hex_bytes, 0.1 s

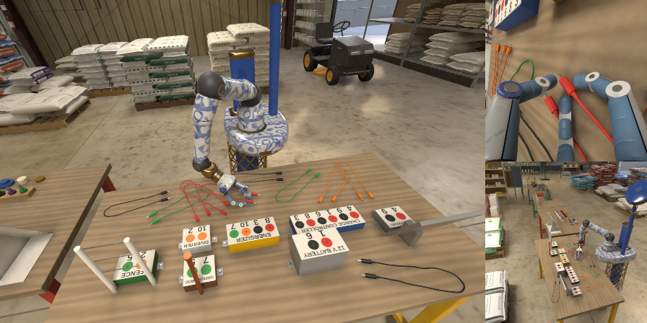R -20 695 661, 75 59 -30, -55 80 22, 26, tips 0 -22 146, 19 9 146, -19 9 146. Base. Camera 714, -3 60 80, 100 6 0

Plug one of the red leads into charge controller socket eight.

800800800800800800CB28008008008078138047F880C802800800800
